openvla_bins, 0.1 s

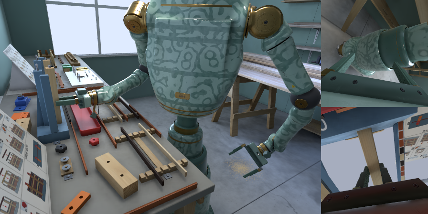R -427 -22 828, -86 15 -48, 50 35 -79, 29. L 384 284 978, -81 55 21, -46 -81 37, 110. Base. Camera 1258, 4 -92 -39

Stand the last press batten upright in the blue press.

128 131 129 128 128 128 45 128 128 128 128 128 128 255 128 128 128
